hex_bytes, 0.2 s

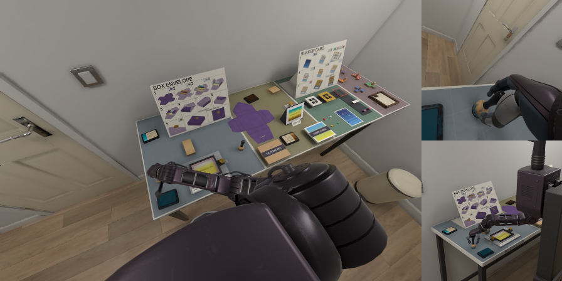R -258 670 216, -9 100 4, -89 -10 45, 33, tips 13 17 104, 20 62 105, 5 62 105, -8 33 55, -18 33 50. Base. Head -29 57. Camera 711, 0 84 54, 100 0 0

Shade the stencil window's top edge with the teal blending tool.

803803811800800800986800800800800800800800800800800800800800800800800800800800800
